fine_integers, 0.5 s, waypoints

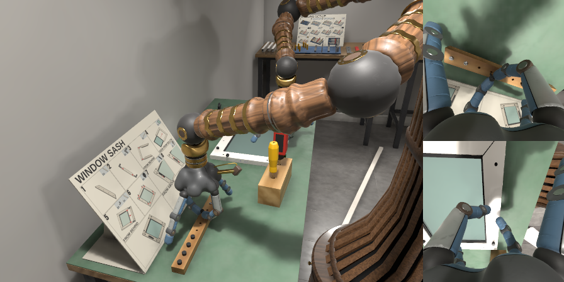R 460 -67 50, 0 0 -100, -64 77 0, 24, tips 0 -22 179, 146 0 158, 0 22 179, -146 0 157. L 675 453 30, -1 0 -100, -89 45 1, 6, tips 0 13 163, 131 0 169, 0 -13 163, -131 0 168. Base. Camera 442 1147 653, 23 -86 -46, -97 -23 -6
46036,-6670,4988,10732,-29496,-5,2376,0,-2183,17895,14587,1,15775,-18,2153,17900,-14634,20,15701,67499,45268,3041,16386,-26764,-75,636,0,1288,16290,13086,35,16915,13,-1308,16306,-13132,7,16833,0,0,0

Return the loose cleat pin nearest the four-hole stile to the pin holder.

46007,-6656,5005,10734,-29502,-24,2378,0,-2207,17918,14532,1,15743,-17,2186,17915,-14634,30,15701,67538,45281,2405,16390,-26793,-79,0,0,1063,16151,13019,36,16925,1,-913,16046,-13086,7,16879,3,-1,1
